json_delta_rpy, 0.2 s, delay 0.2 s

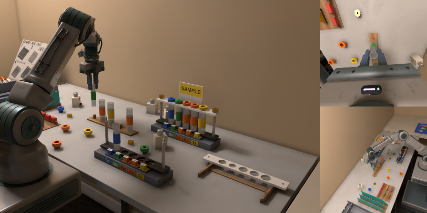R 595 286 169, 0 1 -100, 100 -4 0, 22. Base. Camera -361 -819 582, 76 56 -33, 60 -80 2

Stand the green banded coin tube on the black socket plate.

{"arm": {"position": {"x": -12.0, "y": -23.3, "z": 36.8}, "grip": 0.16}}
